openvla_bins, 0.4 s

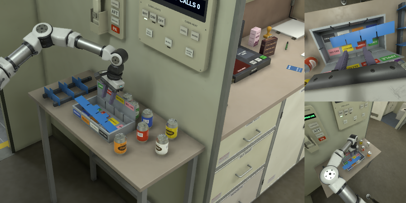R -207 -15 1827, -28 79 55, -67 -57 47, 44. Base. Camera 1152, 4 -83 -56

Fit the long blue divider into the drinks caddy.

130 133 129 129 124 126 103 128 128 128
